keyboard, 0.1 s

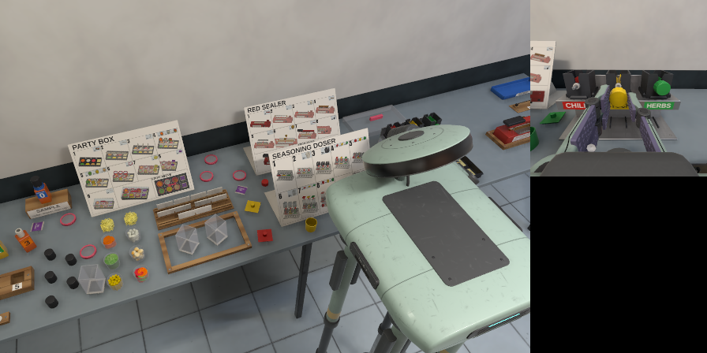R 696 1184 1339, -35 0 94, 94 0 35, 29. Base. Camera 2107, 0 72 69, 100 0 0

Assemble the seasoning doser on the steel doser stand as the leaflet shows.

> a2 w8 x10
